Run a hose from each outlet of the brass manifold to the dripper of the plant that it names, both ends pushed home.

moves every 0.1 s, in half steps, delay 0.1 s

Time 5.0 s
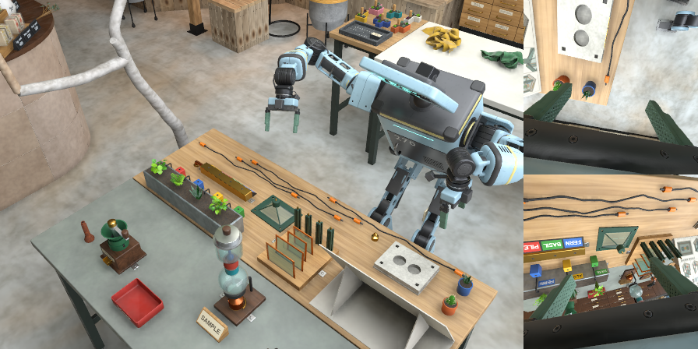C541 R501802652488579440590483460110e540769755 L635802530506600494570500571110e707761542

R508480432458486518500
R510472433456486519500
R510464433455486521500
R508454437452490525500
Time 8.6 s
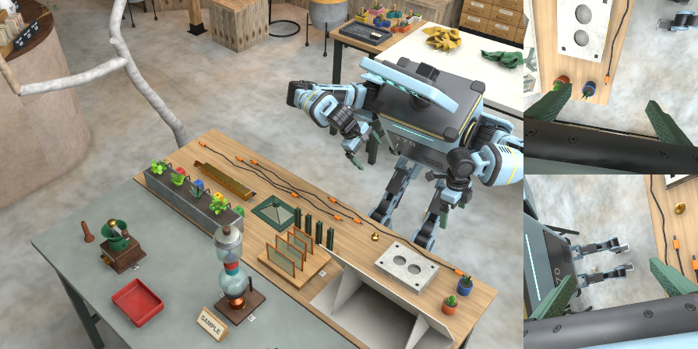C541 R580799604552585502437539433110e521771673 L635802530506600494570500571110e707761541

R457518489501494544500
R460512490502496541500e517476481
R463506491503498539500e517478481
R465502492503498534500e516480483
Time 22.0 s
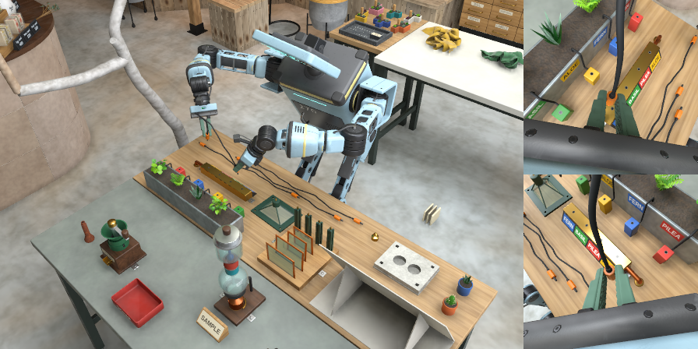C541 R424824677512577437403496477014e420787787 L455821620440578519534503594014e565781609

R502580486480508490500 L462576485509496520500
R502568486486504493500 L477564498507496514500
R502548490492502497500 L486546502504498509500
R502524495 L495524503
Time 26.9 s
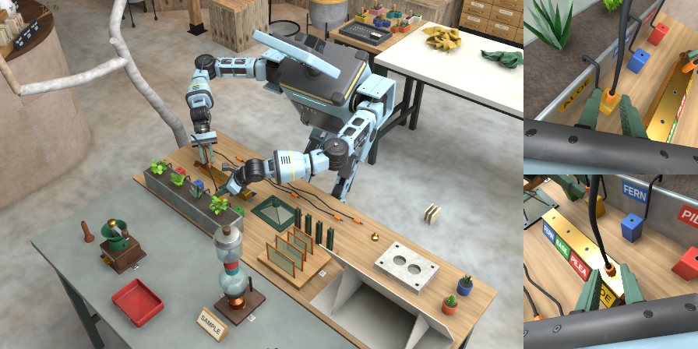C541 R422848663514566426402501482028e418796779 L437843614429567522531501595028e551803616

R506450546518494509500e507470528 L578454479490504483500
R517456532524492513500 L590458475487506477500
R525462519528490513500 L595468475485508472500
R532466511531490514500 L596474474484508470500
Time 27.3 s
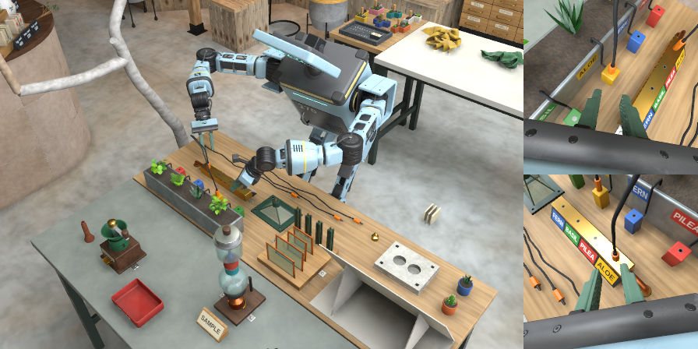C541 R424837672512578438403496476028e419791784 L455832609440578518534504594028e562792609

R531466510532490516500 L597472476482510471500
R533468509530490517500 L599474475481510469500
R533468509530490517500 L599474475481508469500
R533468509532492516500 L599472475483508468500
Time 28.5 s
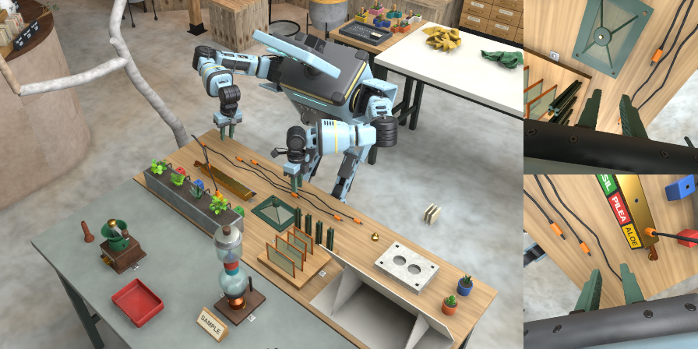C541 R443827678486599499414488451028e421770749 L514826596500599488556510583028e590770605

R530532508532490516500 L594530478480508467500e531492501
R528532509532490516500 L592530479480508467500
R528532509533490518500 L590530480481508469500
R530534508533490518500e538494422 L584534480481508469500
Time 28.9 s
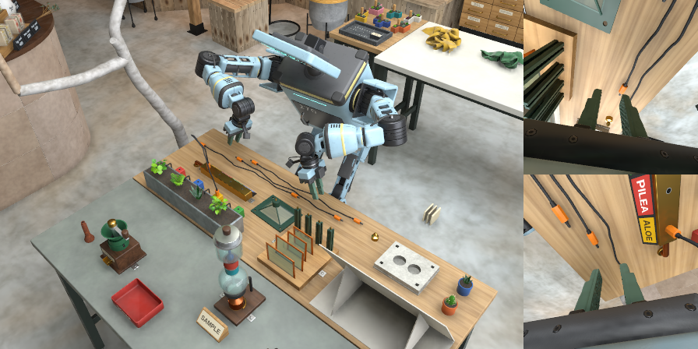C541 R450834680472593524421492440028e426768734 L537833591524593472563507577028e598769605

R528538507532490516500e547488422 L573536481481510469500
R517546503532490516500e544500429 L551544487481508469500
R508552503529490515500e539520433 L531550494483508473500
R503544501520492510500 L510544498488506479500
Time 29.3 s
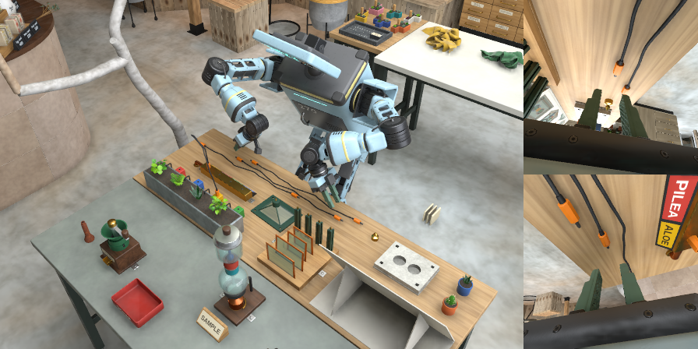C541 R455842682460582541426496433028e435768717 L550840588540582459568503573028e600771604

R500530500512496507500 L503530501492504488500
R500514500506498504500 L501514502495502494500
L501504502499500498500
hold
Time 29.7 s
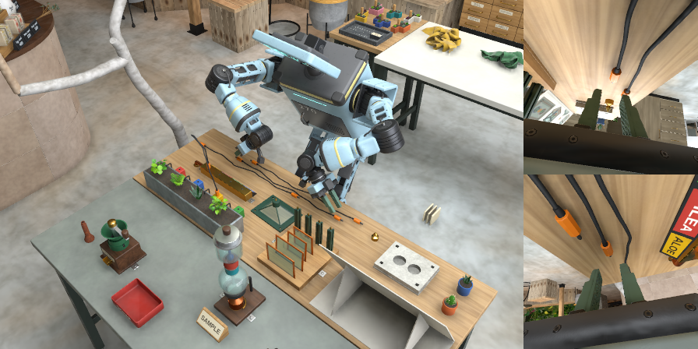C541 R455849682453574548428500430028e439772710 L551847587547574452571500570028e594774604

hold
R498516501 L502516499500498500500
R497532504 L504532498
R497538504499498498500 L505538497500498500500
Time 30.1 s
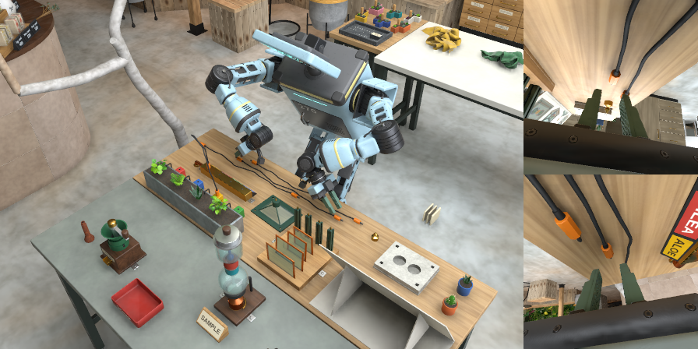C541 R455851682453574548428500430028e439773710 L552849587548574453570500571028e594775604

R498536501 L504536498500498500500
R498530501 L503530501
R500522500 L501522502
R500516500 L500514500
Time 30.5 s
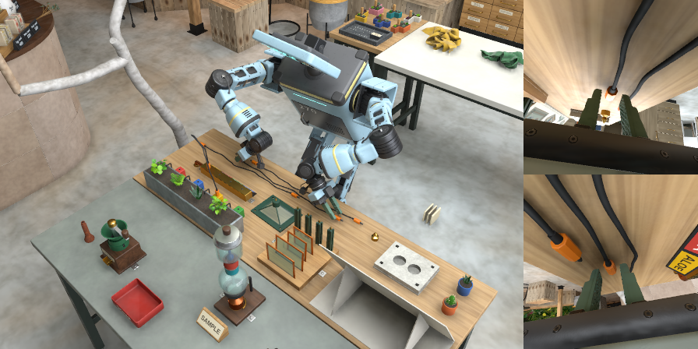C541 R455857682453575547429500430028e439778708 L552856587548574453569500572028e593779603

R500510500 L500510500
hold
hold
R500502500500500500472 L500502500500500500472
hold
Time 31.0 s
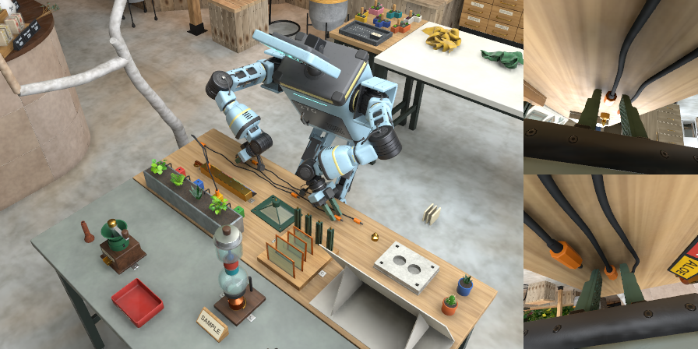C541 R455859682453575547429500429028e439779708 L552858587548574453569500572028e592780603

L499502498501500502500
hold
R498498496 L497498499
R502478495495502498500 L495478503503496505500
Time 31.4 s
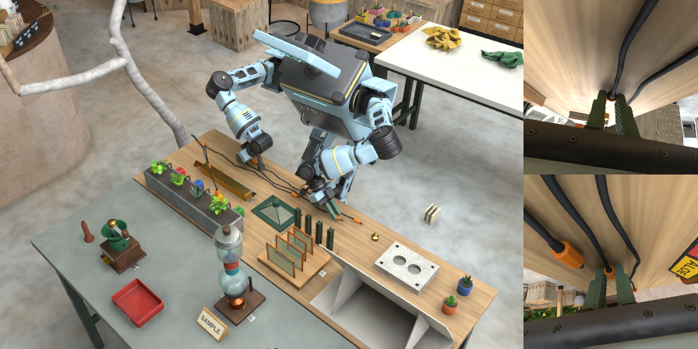C541 R455859683453575547429500429014e439779708 L553858587548574454569500572015e592780603

R506452490488502494500 L489452510503492512500e518468505
R504430489484504490500 L482430517505490520500
R491420491481506487500 L469422523505488524500
R468424493477506484500 L455428526507484528500
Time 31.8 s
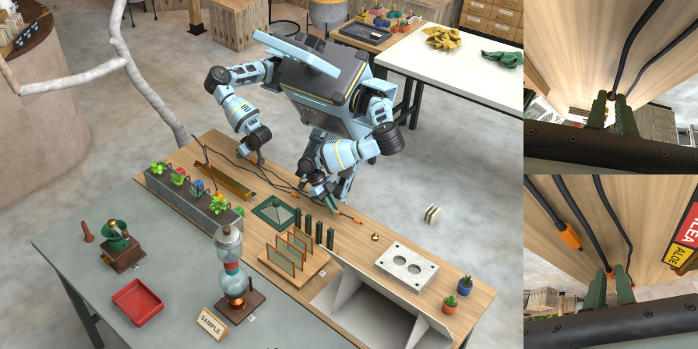C541 R456851681457580542428498431014e437773712 L550849589544579457566504575015e596775603

R448436498474506483500e461462587 L441436530507484530500
R434442500473508484500 L434442533508484532500
R428442501473508484500 L433446536508484532500
R426444502473508484500 L431448537508482532500e486480507
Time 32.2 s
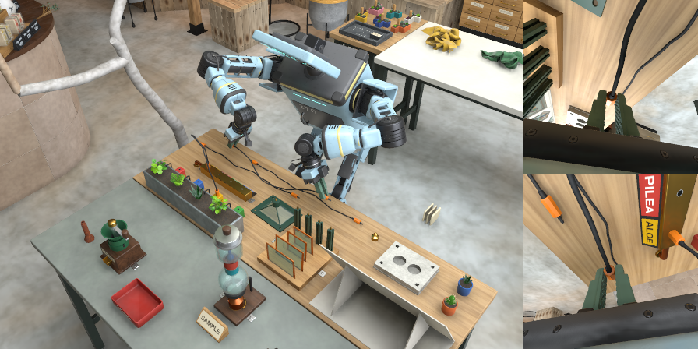C541 R448837680467589531425495435014e429765730 L540836594531588465556513582015e597770605

R426446502473506484500 L430448535509482533500e485476509
R425444500473506484500 L430448535509484533500
R428444501473508484500 L430448535508484532500
R428444501473508484500 L430448535508482532500
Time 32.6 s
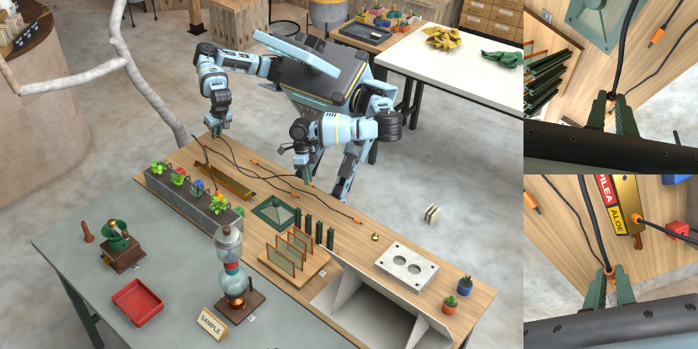C541 R430824680482598510420491441014e423766749 L524823603511596474540520590015e593765607

R428448498473506484500 L430452535507482534500
R435462493472506482500 L431464537507484534500
R441478483472508482500 L430480540509484533500e480494505
R453500471473508484500 L427504543508484532500e475500503
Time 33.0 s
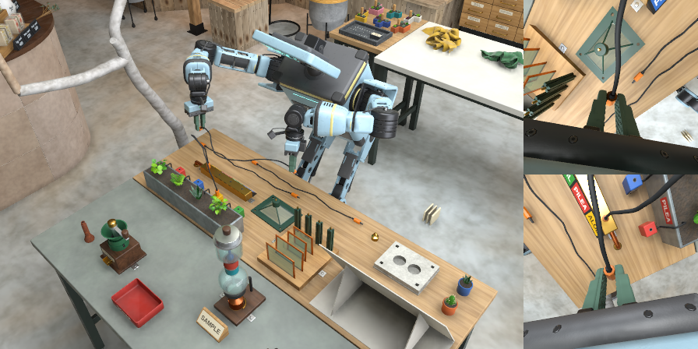C541 R417814679493600493416490447014e420769761 L510814610493597479524523594015e589763608

R462516461473508484500 L426520544508484532500
R468526455473508484500 L426530546509484533500
R468530455473508484500 L426534546507484534500
R470530455472506482500 L427534548507484534500
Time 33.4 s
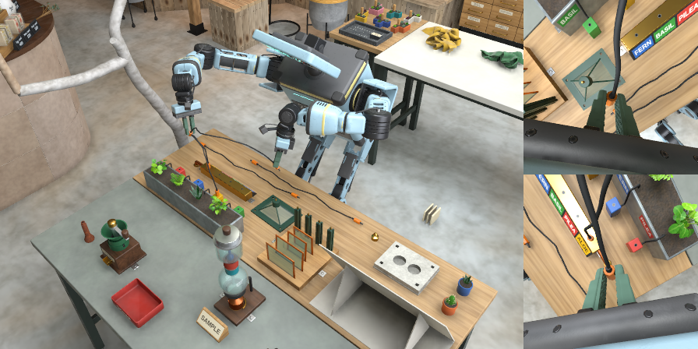C541 R406816672506596471411492455014e419774762 L493816620470594483505520598015e583765608

R471530456472506482500e494528496 L427534548509484533500e461522503
R479532455471508485500 L433534541509484533500e462522504
R492538455471508485500 L441538534508484532500
R515546457473508484500 L456544523508484532500
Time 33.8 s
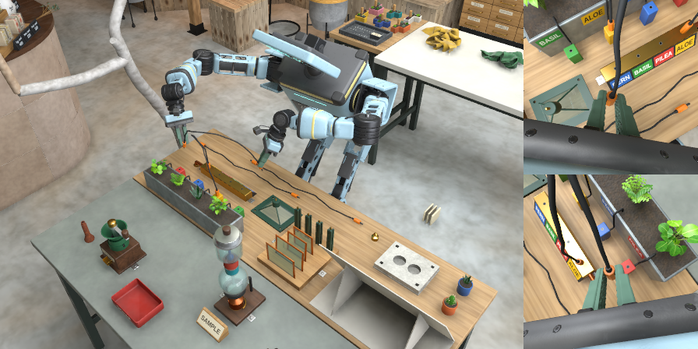C541 R400822662515586452408494461014e417781761 L477823629450585482489514598015e575770608

R538552458475506485500 L472550511507484530500
R554556459478506486500 L484552503507486528500
R555554463478506486500 L488546499506488526500
R543540473482504491500 L493536499505490520500
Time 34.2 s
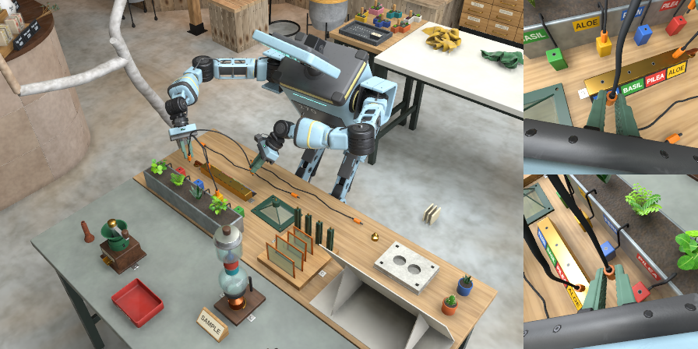C541 R407833653521574436406498466014e416790762 L470834632435573480475505597015e572781607

R528526485490502494500 L496522500503494512500e501526497
R514512493 L498510501501498506500
R505504497497500499500
hold
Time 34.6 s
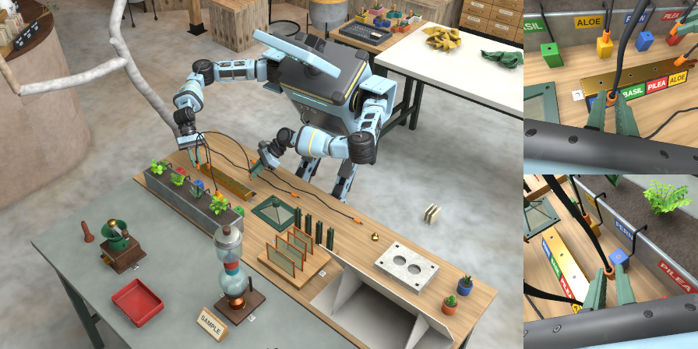C541 R414839649523567430405500469014e416794763 L469839632429567478471500596015e572788606

R498500501500500500500
hold
R498500496 L496500497
R501502478 L482502484
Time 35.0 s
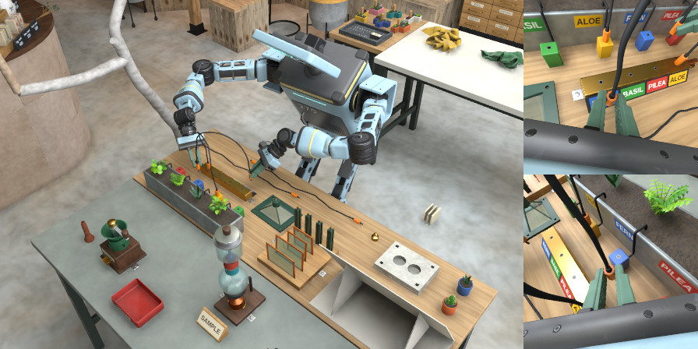C541 R414840649523567429405500469014e416794763 L469839632429567478471500596015e573788605

R500504458499500498500 L465504472
R500508449 L458506467
R498510454 L462508471e479502508
R499508470e503500468 L476508482498500501500e486498507
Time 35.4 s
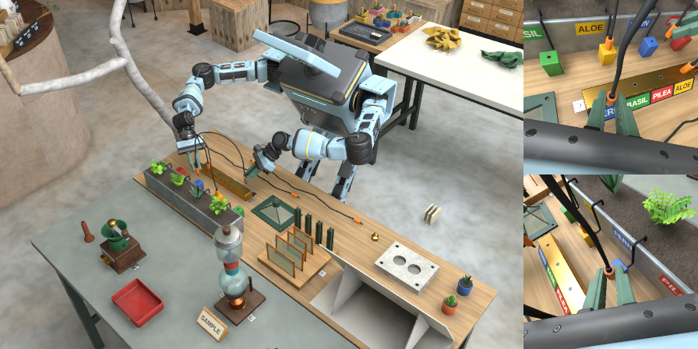C541 R414841642524566429405501468014e416795755 L463840627429567478471500596015e570789606

R499508485e503498483 L489506490e492502502
R499508494 L496506495
R501512497 L498512501
R500514500 L501514502
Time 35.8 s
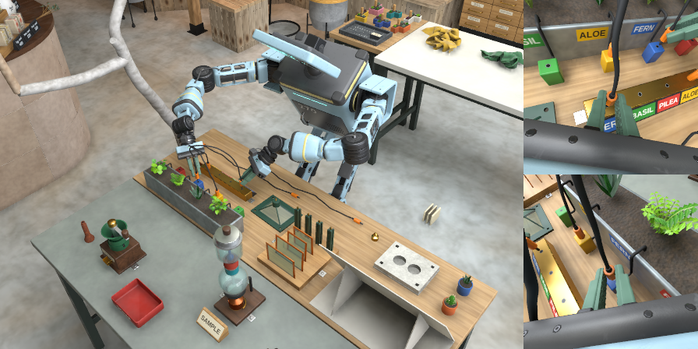C541 R413843637524566429405501469014e417796751 L459842624429566478471500596015e568789607

R500514500 L500514500
R498516501 L502516499501500497500
R499522503503500501500 L501520502
R497532504507500501500 L501528502502500495500
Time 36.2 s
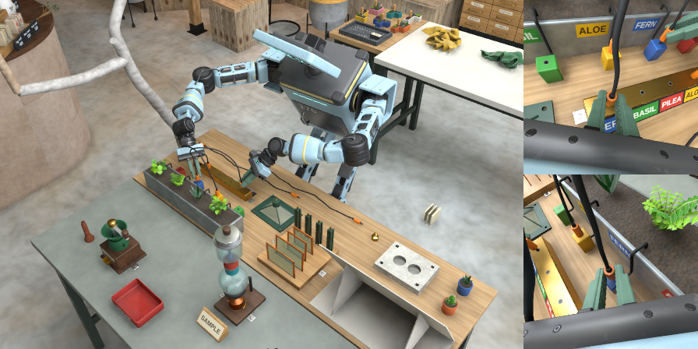C541 R414845637524566429405500469014e417797750 L459844624429566478471501596015e567791607

R497542504510500502500 L503536501503500492500
R498548505510500502500 L504538503505500491500
R496554506512500501500 L504546503504500489500
R496562506 L504552503e489508505
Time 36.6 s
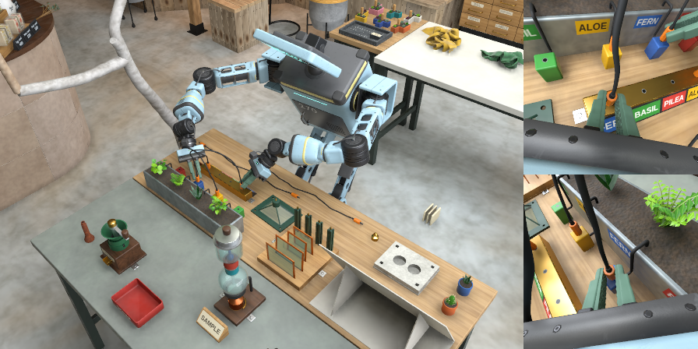C541 R414846637523566428405500469014e417798750 L459845624429566477470501596015e567793607

R496566506514500502500 L504556503507500486500
R496568506
R496556506 L503546501506500488500
R496540506511498499500 L503532501504500494500
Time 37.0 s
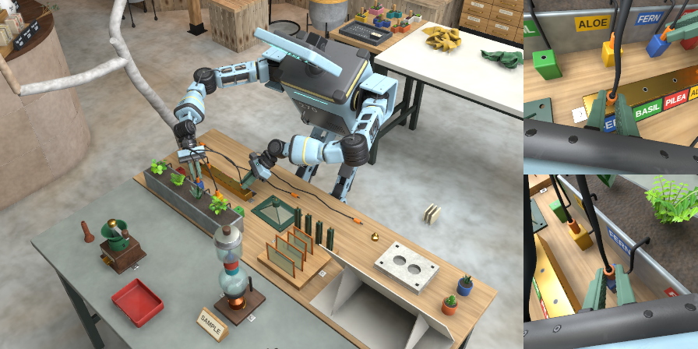C541 R414847637523566428405499469015e417798749 L460847624429567477470501595015e566793608

R497522504506498499500 L500516500503500496500
R497510504504500498500 L498506501502500499500
R499500503502500499500 L498498501501500502500
R499498503
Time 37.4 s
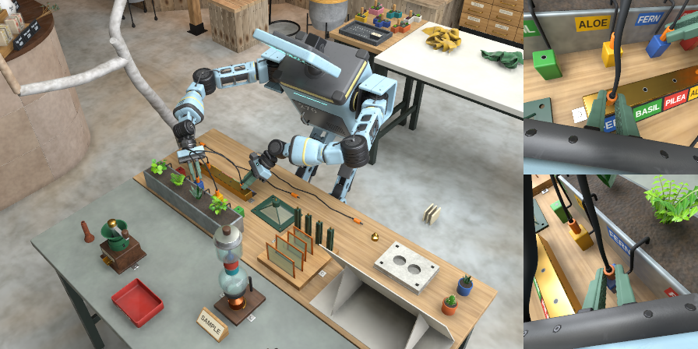C541 R414847637524566428405500469014e417799750 L460847624429567477470501595015e567793607

R499498503500500500500
hold
hold
R498500501502500499514 L498498501500500500514
L500500500
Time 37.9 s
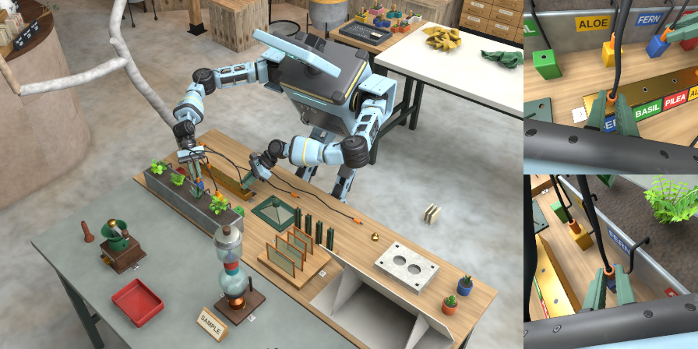C541 R414847637524566429405501469015e417799750 L460847624429567477470500595015e567793607

R500500500
R499498503 L504500500
R495484518504498503500 L520484504498502496500
R489468538507498506500 L537466509498504492500e523462492
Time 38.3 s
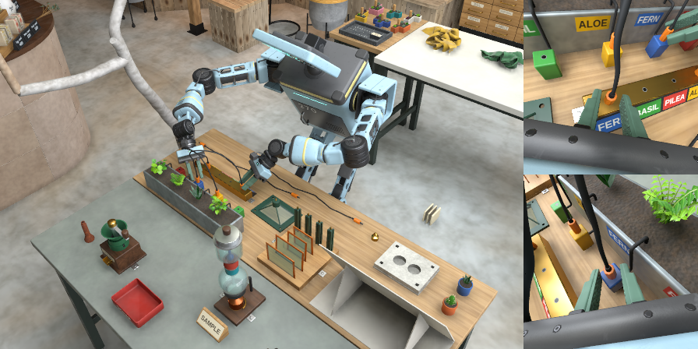C541 R413847637524566429405501469028e417798750 L460847624429567477470500595029e567793607

R488456554511498508500e495462540 L550454512498508486500e530442493
R488454563516496510500e497452541 L555454509495510480500e529438495
R491450560521494512500e498466523 L547454502493512477500e523432502
R498472561527492514500 L545470497493514470500
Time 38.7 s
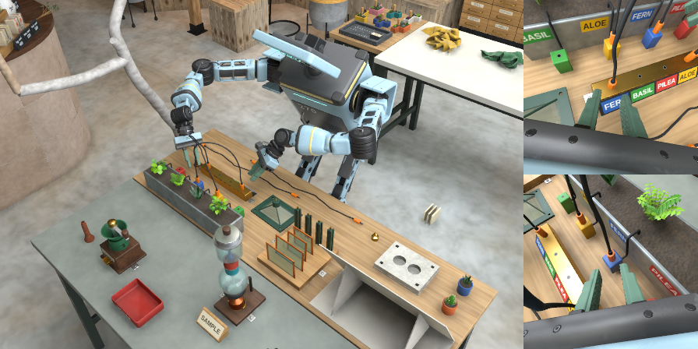C541 R411838647522572434406498467028e416791758 L469837627434572479475505597029e573782606

R500470557527492516500e504452518 L539466493493516466500e505466506
R501470559528492518500 L539468493493516466500e503454512
R503470558528492518500 L538470496493516466500
R503474558530492517500 L537468494491516467500
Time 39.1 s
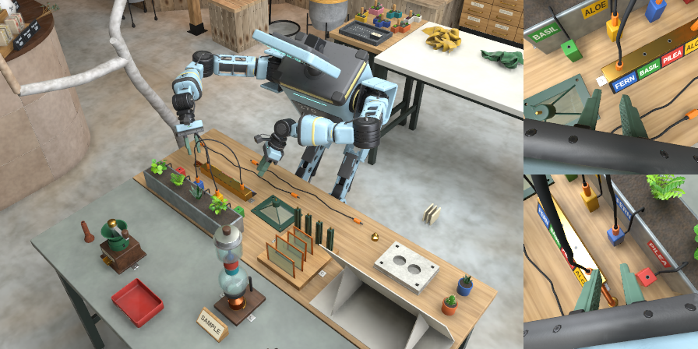C541 R411830662515587453409494460028e417783763 L479829626452586482491515598029e576772607

R501472559530494517500 L537472494493516466500
R502472556528492518500 L537472494493516466500
R502478556528492518500 L538476496493516466500
R502486556528492518500 L536482496492518468500
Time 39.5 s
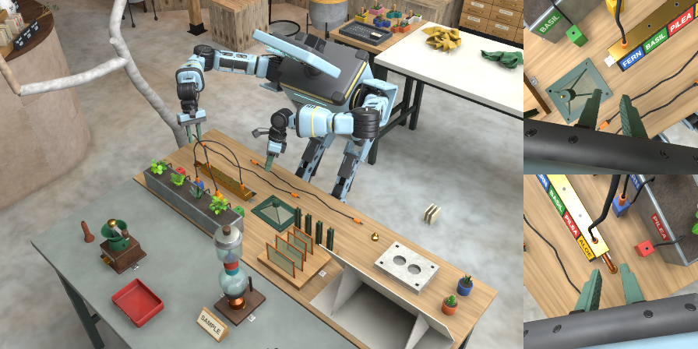C541 R411825673506595471412491454028e418777765 L486824625470594482505520598029e575764610

R501498553528494518500 L535498495492518468500
R501512553530494517500 L534512493491516467500
R502522550530492517500e504488498 L532522494491514467500
R502528550528492518500e503490496 L531528496493516466500
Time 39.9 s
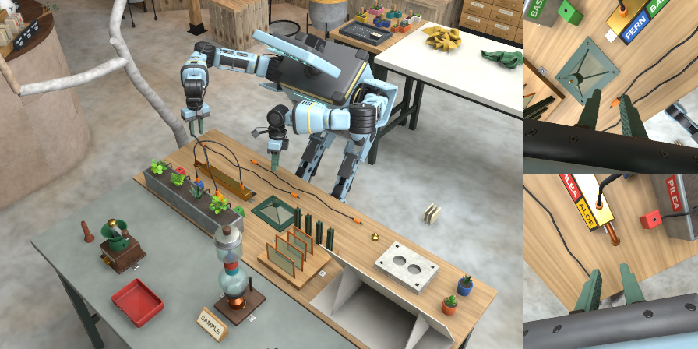C541 R411825686493600494416491447028e419773766 L495823624493597479525522594029e572761613

R502528550528492518500 L533528495493516466500
R502526550528492518500 L533528495491516467500
R502528550528492518500 L533528495492516468500
R502528550527494516500 L533526495492516468500
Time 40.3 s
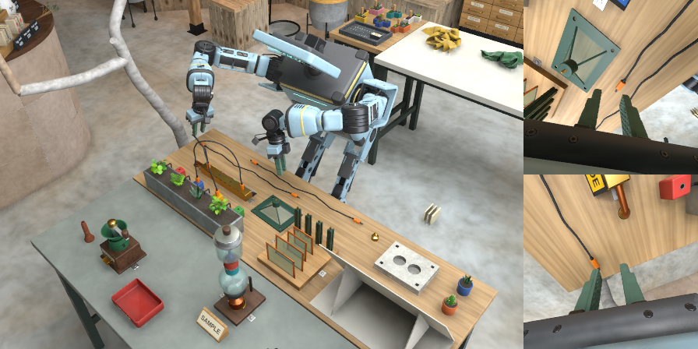C541 R412831697479597513421491440028e419772766 L502829623515595473541519589029e566762615

R502528547527494516500 L533526495494516468500e471504514
R502528547528492518500 L531528496493518466500
R502532546528492518500 L529532495491518467500
R500536538528494518500e500498476 L524536495492516468500
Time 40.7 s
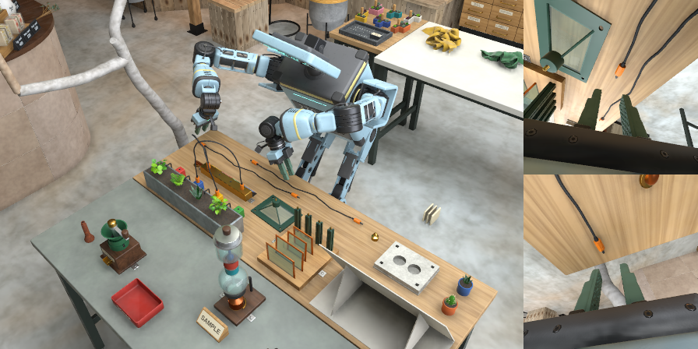C541 R412837707466589531425494434028e419773765 L509835622533588465556512582029e560763617

R500546524527494516500 L516544497493514470500
R501548513525494515500 L508548498493514472500
R500542504519494511500 L503540501494512478500
R500526500512496506500 L501526502496508486500
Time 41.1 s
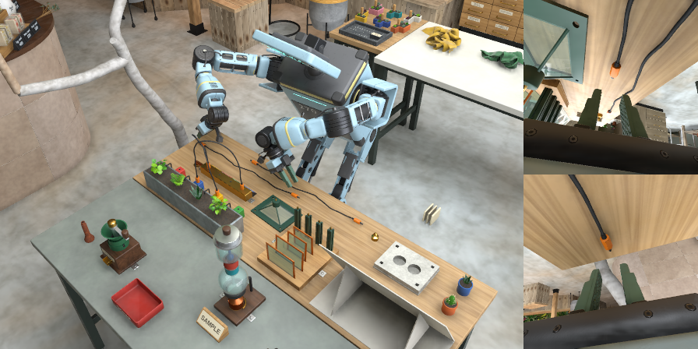C541 R412846712454577545429499430028e419774758 L512845622547577456566502575029e552769620

R501512502505500502500 L500512500
L500504500499500498500
R500500500500500500500
hold
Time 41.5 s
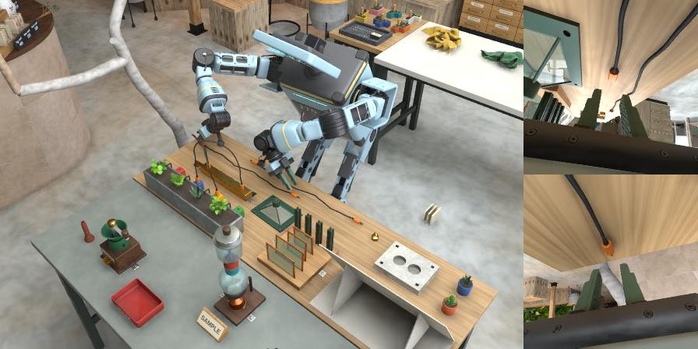C541 R412849712453574547429500429028e419776754 L512847622549574454568500573029e548772622

R499504498 L500504500
R499516498500496500500 L501516497500496500500
R497530499500494500500 L505530496500494500500
R496538502500494500500 L504536494500494500500
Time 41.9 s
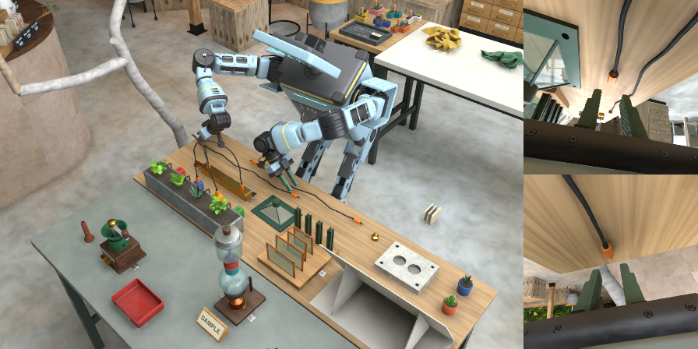C541 R412851712452574546431500428028e419777753 L512849621550574455566500575029e548773622

R496536502 L503536496502494499500
R498530501500498500500 L502530499
R499522498 L500524500
R502516499 L500514500
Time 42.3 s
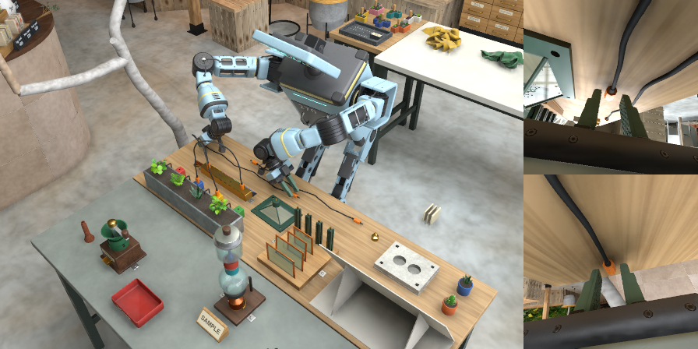C541 R411858712451574545433500426028e418780752 L513856621552574457564499577029e547778621

R500510500 L500510500
hold
hold
R500504500500500500472 L500504500501500502472
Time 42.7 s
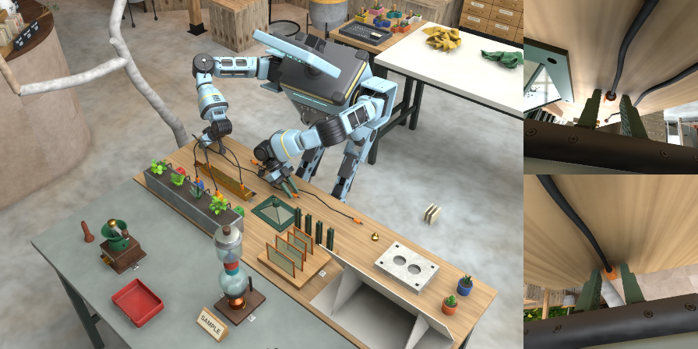C541 R411859712451574545433500426028e418781751 L513858621552574457564500577029e546779621

hold
hold
hold
R496498497 L496498497
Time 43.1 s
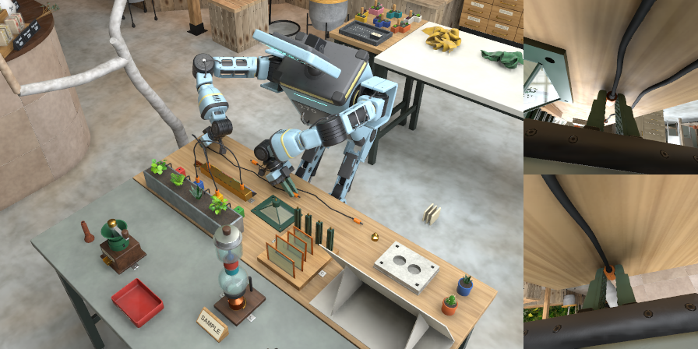C541 R412859712451574546432500426014e418781751 L513858621552574457564500577015e547779621

R501476493492502497500 L492478502501498506500
R508450489487504495500 L488450508502494514500e516462497
R511428486481508491500 L481426516503490521500e525446497
R509418481477510489500 L470420521506486526500e524448500
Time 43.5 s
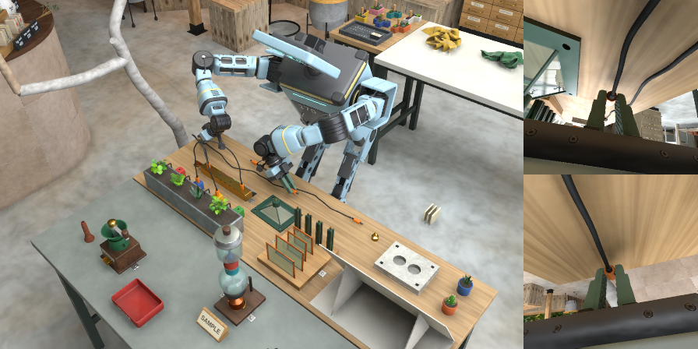C541 R413852710453578541431497428014e418779754 L511851622547578460562503579015e548776620

R499424474473510486500 L458426524507484530500
R487432468472512487500e505476535 L450434526508484532500
R481438465469514486500e506480531 L442440527506484532500
R481440465469514486500 L440444528507484534500
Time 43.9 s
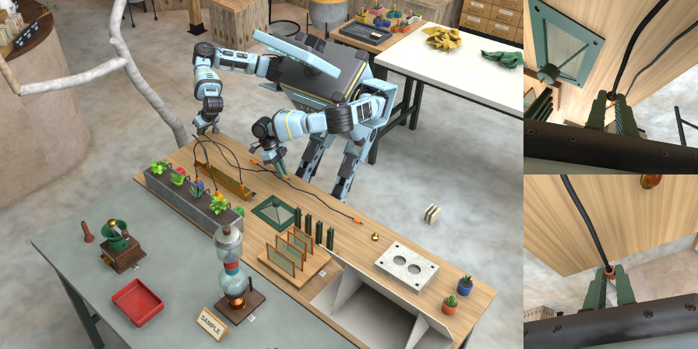C541 R411837704465589528424491435014e419773763 L501835627533589468551512585015e553766621

R479442466469512486500 L441446530507484534500
R479440466468512484500 L443444529507482534500
R479440466468512484500 L441446530507484534500
R479442466469512486500 L440444528507484534500
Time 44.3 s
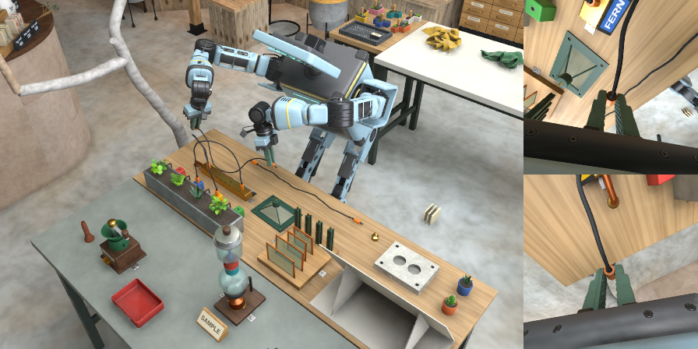C541 R407824697478597509417486446014e420771768 L489823633513596476535519592015e554761622

R481446465469512486500 L441448530507484534500
R481452465469514486500 L441456530508484536500
R481472465469514486500e496518511 L440476533508484536500e498488510
R480496463467512487500 L439496535507482534500e491498509
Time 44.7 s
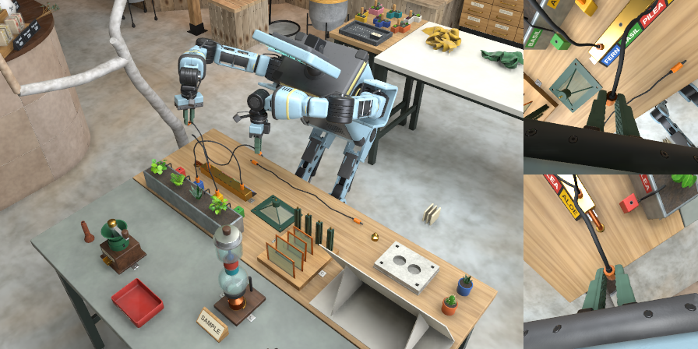C541 R403813689488599488411484458014e420771771 L476813640490598481519521596015e554758624

R480518463466512485500 L438516538507484534500e485510505
R483528464468512484500 L436530539508484536500e482516504
R485536463468512484500 L436536539508484536500
R485536463469514486500 L439538540507484534500
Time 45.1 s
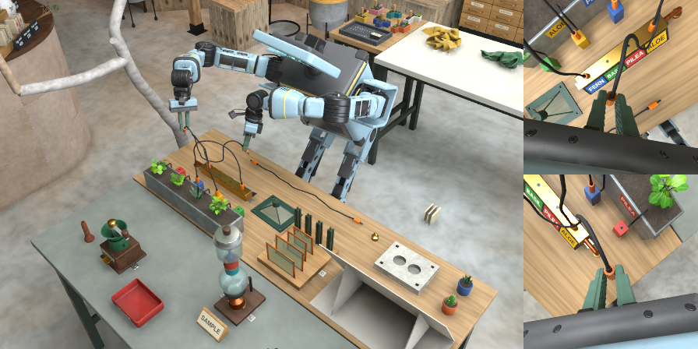C541 R400816682496595469406486469014e419777773 L464816647471594483503519598015e551759626

R483536464469514486500 L441538539507484534500
R484538466466512485500 L441538534506484537500
R488546470466512485500 L450546526506484537500
R493552475469514486500 L464550517507484534500
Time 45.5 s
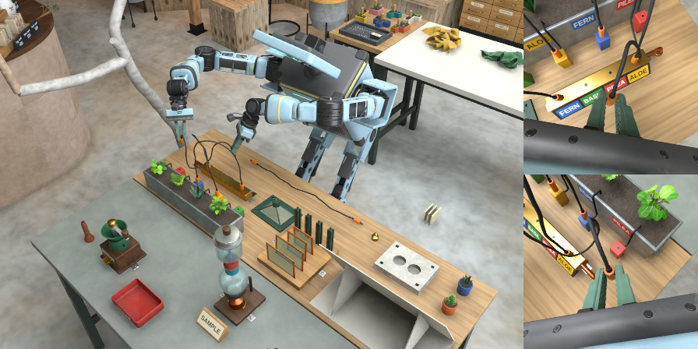C541 R396825674502584445402491482014e418784776 L450825655447583482485512598015e545764628

R497556479469512486500 L477556508508484532500
R499556485472510487500 L485556501507484530500e494544487
R500544491480508490500 L490544498505488524500e497538488
R499528494487506495500 L493526499503494516500e497530493
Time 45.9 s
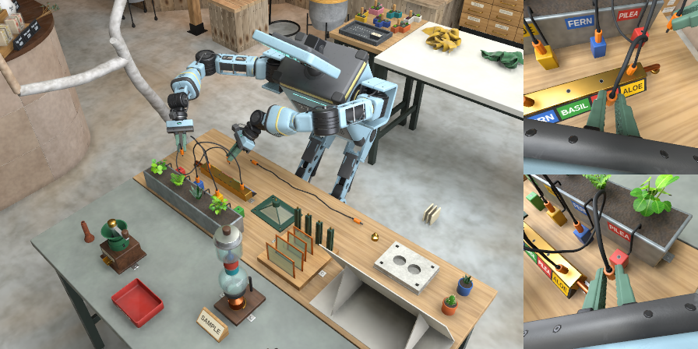C541 R395836670505571430400498491014e418792781 L445836656434572479473503596015e542772627

R501512497 L496512497e498516496
R502506499 L501506497501498502500e501506497
R500498500500500500500 Le502496499
R500500500 L500500500
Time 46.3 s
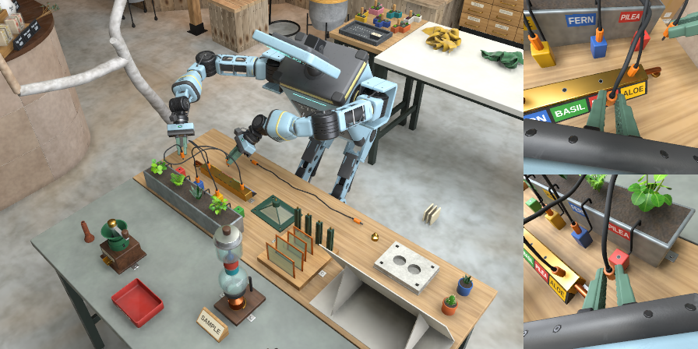C541 R395840669504567426400500494014e418794782 L444840656429567478470500595015e542776626

hold
hold
hold
hold
